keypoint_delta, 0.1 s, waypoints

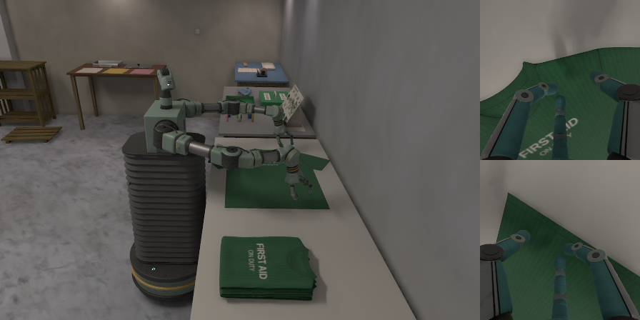R 313 923 1469, 25 97 0, -97 25 -1, 43, tips 0 -60 147, 12 7 147, -12 7 147. L 307 922 2097, 26 97 0, 97 -26 1, 42, tips 0 60 147, 12 -7 147, -12 -7 147. Base. Camera 983, 1 44 90, 100 -2 0

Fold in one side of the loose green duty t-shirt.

R507528499497500500506498502t500500500i500500500m500500500 L507529501505497499497501498t500500500i500500500m500500500 B500500500
